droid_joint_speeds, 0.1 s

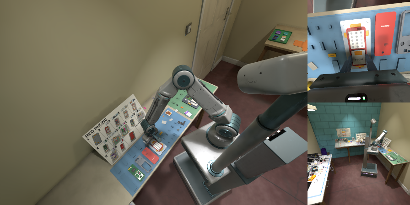R joints -35 42 33 117 -41 33 73, 276 392 38, -1 0 -100, -40 92 0, 40. Torso joints 530. Base. Camera -121 480 985, 58 -21 -79, -43 -90 -8

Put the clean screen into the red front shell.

[-0.02, 0.01, -0.03, 0.01, -0.02, -0.03, 0.03, 0.66, 0.000, 0.000, 0.000, 0.00]
